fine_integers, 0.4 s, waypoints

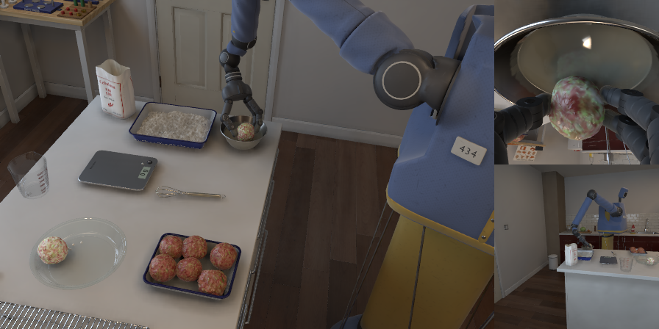R -68 -762 969, 40 56 -73, -82 57 -1, 52, tips 0 -37 177, 15 36 178, -15 38 178. Base. Camera 1088 -60 1890, -67 -40 -62, -55 83 6
-6847,-76227,96863,-11275,21527,4383,5180,0,-3746,17662,1517,3557,17815,-1517,3810,17820,0,0,0

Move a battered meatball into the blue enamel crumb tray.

-7496,-76810,101897,-12869,24672,2447,3725,0,-3183,17551,1517,3305,17756,-1517,3391,17751,-3,3,5
